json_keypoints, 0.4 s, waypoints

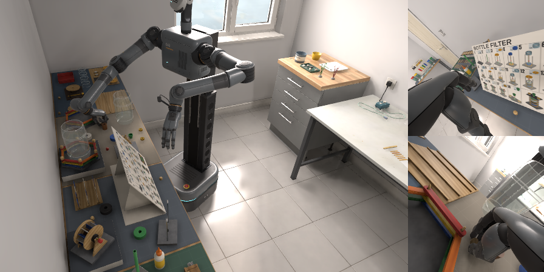R 502 -328 17, -5 1 -100, -97 24 5, 10, tips 16 33 123, 25 59 124, 6 59 124, -13 41 60. L 544 341 271, 0 1 -100, -87 -50 0, 96, tips 17 13 122, 29 -106 123, 6 -107 125, -18 -107 121. Base. Camera 1332 1135 1143, -64 -47 -61, -63 78 6
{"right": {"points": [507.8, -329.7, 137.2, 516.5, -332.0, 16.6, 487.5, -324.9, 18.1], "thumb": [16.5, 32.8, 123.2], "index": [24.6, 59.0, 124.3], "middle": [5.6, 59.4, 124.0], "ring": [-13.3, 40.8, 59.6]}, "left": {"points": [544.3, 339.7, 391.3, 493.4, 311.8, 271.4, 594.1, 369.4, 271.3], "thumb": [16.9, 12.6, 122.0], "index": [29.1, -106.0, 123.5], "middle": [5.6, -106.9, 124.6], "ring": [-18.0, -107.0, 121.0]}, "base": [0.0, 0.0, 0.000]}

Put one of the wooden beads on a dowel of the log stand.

{"right": {"points": [508.4, -329.5, 166.3, 512.3, -330.6, 46.0, 492.9, -325.9, 46.9], "thumb": [17.5, 38.3, 122.2], "index": [24.6, 56.5, 123.6], "middle": [5.6, 57.3, 124.0], "ring": [-13.3, 42.1, 58.9]}, "left": {"points": [544.1, 339.7, 391.5, 493.1, 311.8, 271.5, 593.8, 369.4, 271.4]}}
